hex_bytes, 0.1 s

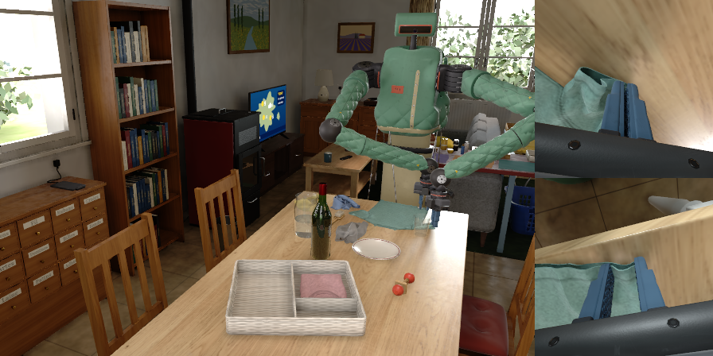R 777 796 2067, 0 100 0, 90 0 -43, 24. L 742 786 1831, -8 98 -16, 28 -13 -95, 2. Base. Camera 811, 0 30 95, 100 0 0

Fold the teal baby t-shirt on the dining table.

7FF81B80080F806800B5D800800800800800800FFF800800800
